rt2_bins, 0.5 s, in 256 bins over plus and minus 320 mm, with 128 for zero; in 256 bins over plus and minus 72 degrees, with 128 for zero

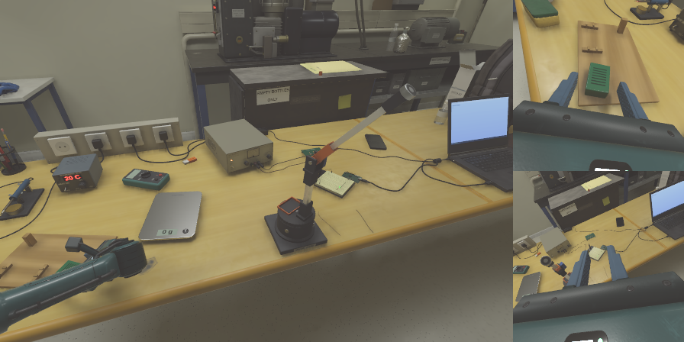R 460 -359 1293, 93 1 -38, 1 -100 0, 29. L 459 469 809, 17 86 -48, 98 -20 -1, 66. Base. Head 3 34. Camera 118 5 1353, 82 4 -56, 5 -100 0

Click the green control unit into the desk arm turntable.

0 128 128 128 128 128 128 188 129 133 124 128 128 129 103 128 128 128 128 128
